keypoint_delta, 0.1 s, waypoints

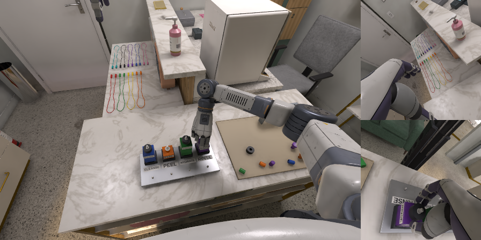R 100 584 366, -1 100 0, -18 0 -98, 38, tips 15 20 124, 24 73 125, 6 73 125, -10 40 66, -21 39 60. L -195 128 465, 0 100 0, 21 0 -98, 96, tips 15 12 123, 21 -106 124, 4 -106 125, -13 -107 122, -28 -104 102. Base. Camera 688, 0 77 63, 100 0 0

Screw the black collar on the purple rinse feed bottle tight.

R499500500489500491515500509t500505500i500495500m500495500l500500500 L500500500 B500499500
